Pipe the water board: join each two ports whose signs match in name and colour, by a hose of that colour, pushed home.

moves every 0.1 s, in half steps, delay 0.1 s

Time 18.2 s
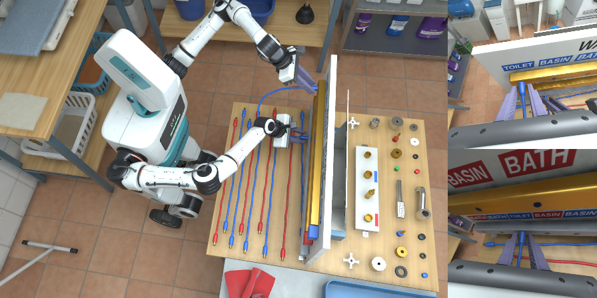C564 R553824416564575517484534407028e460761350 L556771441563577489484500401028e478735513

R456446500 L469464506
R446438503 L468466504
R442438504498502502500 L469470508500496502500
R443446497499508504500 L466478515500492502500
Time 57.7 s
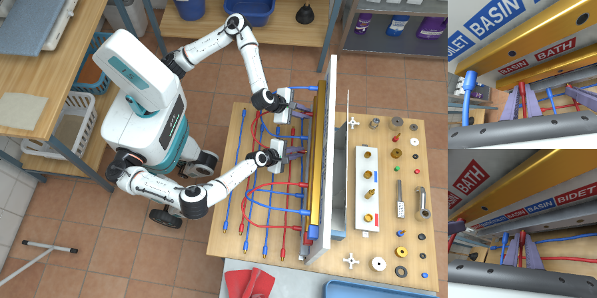C564 R549825401571560536487562423015e452753330 L555798429569570517485537408016e490739489

R536494481469506498500e511490539 L538496499471500496500
R538494479487506496500e506504513 L538496499487500494500
R539494477507506491500 L538496499503500490500
R537494477521506489500 L538496499508502487500
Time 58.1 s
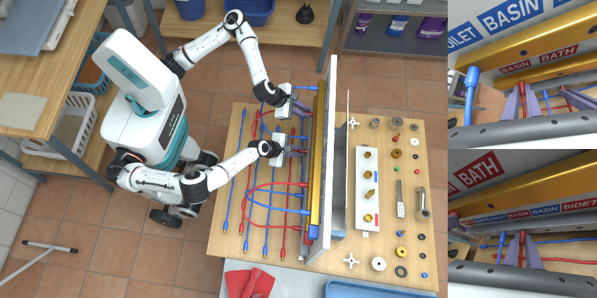C564 R550825401569568525485548413015e454749338 L555798429567574507484524404015e489741496

R535494477525506489500 L538496499506502487500
R535494477511508492500 L540496499495500491500
R535494477494508497500 L538496499483500494500
R535494477485508496500 L528498500481500496500
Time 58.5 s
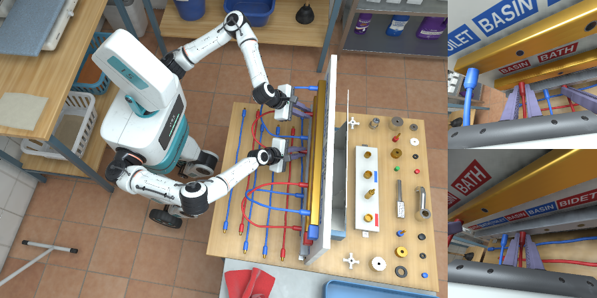C564 R551825401571561535487560421015e453753332 L555798429568573510484527405015e489740494

R535494477489506495500 L518498500486500498500
R535494477503506494500 L506500499492500499500
R533494477515508490500 L498500500496500501500
R526494482515508492500 L496500499
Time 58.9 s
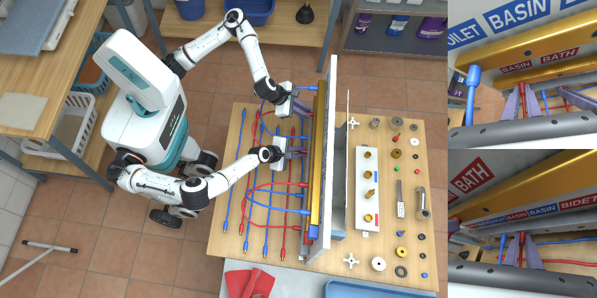C564 R551825401570563533486557419015e453751333 L555798429566575502484518403015e489742499

R517496488509504495500
R507498495506502497500
R498500498502502500500
R496500501
